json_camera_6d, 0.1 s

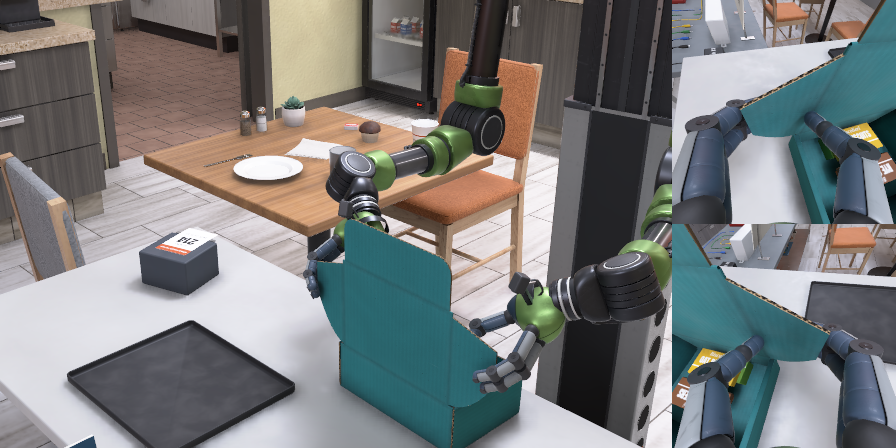R -7 108 1386, -42 79 -45, -87 -20 46, 44, tips 0 -31 145, 12 30 146, -12 31 147. L 192 197 1180, -78 63 -8, -38 -37 85, 45, tips 0 31 145, 12 -30 147, -12 -31 147. Base. Camera 825, -1 -92 -40
{"right": {"position": [-0.007, 0.108, 1.386], "rotation": [-0.272, -0.586, -0.763, -0.866, -0.197, 0.460], "gripper": 0.044, "thumb": [0.000, -0.031, 0.145], "index": [0.012, 0.030, 0.146], "middle": [-0.012, 0.031, 0.147]}, "left": {"position": [0.192, 0.197, 1.180], "rotation": [-0.500, -0.688, -0.526, -0.384, -0.368, 0.847], "gripper": 0.045, "thumb": [0.000, 0.031, 0.145], "index": [0.012, -0.030, 0.147], "middle": [-0.012, -0.031, 0.147]}, "base": [0.000, 0.000, 0.000]}

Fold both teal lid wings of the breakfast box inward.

{"right": {"position": [0.003, 0.106, 1.389], "rotation": [-0.356, -0.608, -0.709, -0.755, -0.261, 0.602], "gripper": 0.044, "thumb": [0.000, -0.031, 0.145], "index": [0.012, 0.030, 0.147], "middle": [-0.012, 0.030, 0.146]}, "left": {"position": [0.195, 0.193, 1.188], "rotation": [-0.445, -0.655, -0.610, -0.553, -0.335, 0.763], "gripper": 0.044, "thumb": [0.000, 0.031, 0.145], "index": [0.012, -0.030, 0.147], "middle": [-0.012, -0.030, 0.147]}, "base": [0.000, 0.000, 0.000]}
